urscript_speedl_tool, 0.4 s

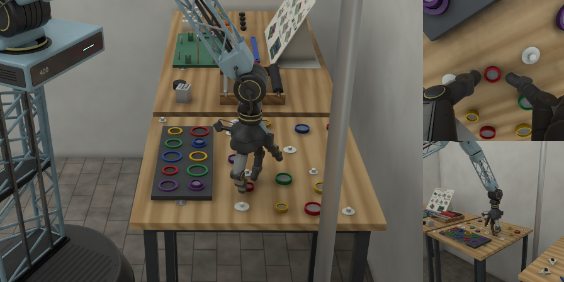R 97 902 1406, 0 100 0, 51 0 86, 42, tips 0 -34 176, 30 125 157, 0 31 178, -30 125 157. Camera 934, 0 49 87, 100 0 0

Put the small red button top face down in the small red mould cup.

speedl(in_tool([0.003, -0.002, 0.016, 0.00, 0.00, 0.00]), a=5)
rq_move(206)
set_thumb([0.000, 0.019, 0.000])
set_index([0.000, 0.000, 0.000])
set_middle([0.000, -0.014, 0.000])
set_ring([0.000, 0.000, 0.000])
